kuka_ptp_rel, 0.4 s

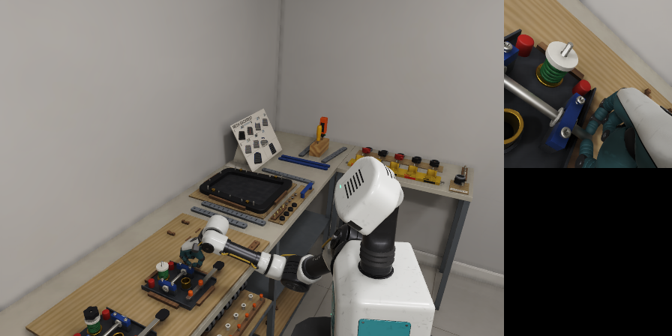R joints 26 32 87 20 -74 17, 553 -468 831, 0 -1 -100, 94 -33 0, 1, tips 18 35 106, 19 56 108, 6 45 63, -10 42 56, -22 42 51. Torso joints 300. Base. Camera 183 653 1773, 12 -90 -42, -99 -14 2

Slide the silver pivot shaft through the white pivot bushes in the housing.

PTP_REL {A1 0.54, A2 -1.60, A3 0.22, A4 -1.62, A5 -0.70, A6 0.04}
GRIP(0.0)
